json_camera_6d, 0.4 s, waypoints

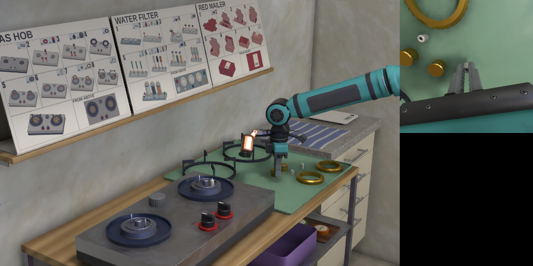R 276 139 2084, 0 95 32, 4 32 -95, 10. Camera 831, 0 -95 -31
{"arm": {"position": [0.276, 0.139, 2.084], "rotation": [0.999, -0.016, 0.035, 0.039, 0.321, -0.946], "gripper": 0.010}}

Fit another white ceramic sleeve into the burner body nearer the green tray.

{"arm": {"position": [0.201, 0.126, 2.014], "rotation": [0.780, -0.198, 0.593, 0.626, 0.242, -0.742], "gripper": 0.000}}
